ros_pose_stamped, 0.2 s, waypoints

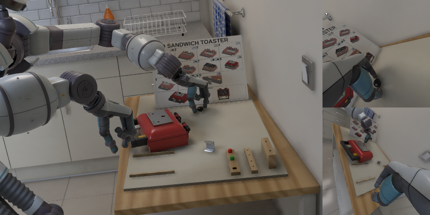R 518 -330 178, 0 0 -100, 74 67 0, 7, tips 22 39 153, 24 78 155, 8 54 93. L 786 297 33, 5 4 -100, -76 -64 -6, 22, tips 21 -29 153, 23 -87 155, 9 -54 93. Base. Camera 729 -1576 754, -5 93 -35, 99 2 -11
right_pose: {position: {x: 0.5182, y: -0.3297, z: 0.1783}, orientation: {x: -0.406, y: -0.914, z: 0.001, w: 0.001}}
right_gripper: {position: 0.0066}
right_thumb: {thumb_x: 0.0217, thumb_y: 0.0390, thumb_z: 0.1531}
right_index: {index_x: 0.0235, index_y: 0.0778, index_z: 0.1545}
right_middle: {middle_x: 0.0082, middle_y: 0.0542, middle_z: 0.0930}
left_pose: {position: {x: 0.7856, y: 0.2973, z: 0.0326}, orientation: {x: -0.906, y: 0.421, z: -0.014, w: 0.027}}
left_gripper: {position: 0.0219}
left_thumb: {thumb_x: 0.0215, thumb_y: -0.0285, thumb_z: 0.1532}
left_index: {index_x: 0.0226, index_y: -0.0873, index_z: 0.1547}
left_middle: {middle_x: 0.0087, middle_y: -0.0544, middle_z: 0.0930}
base: {forward: 0.0000, left: 0.0000, turn_left: 0.000}

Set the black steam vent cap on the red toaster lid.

right_gripper: {position: 0.0070}
right_thumb: {thumb_x: 0.0216, thumb_y: 0.0391, thumb_z: 0.1531}
right_index: {index_x: 0.0234, index_y: 0.0778, index_z: 0.1545}
right_middle: {middle_x: 0.0082, middle_y: 0.0543, middle_z: 0.0924}
left_pose: {position: {x: 0.7863, y: 0.2970, z: 0.0316}, orientation: {x: -0.907, y: 0.421, z: -0.011, w: 0.015}}
left_gripper: {position: 0.0156}
left_thumb: {thumb_x: 0.0215, thumb_y: -0.0335, thumb_z: 0.1532}
left_index: {index_x: 0.0226, index_y: -0.0833, index_z: 0.1547}
left_middle: {middle_x: 0.0087, middle_y: -0.0544, middle_z: 0.0933}
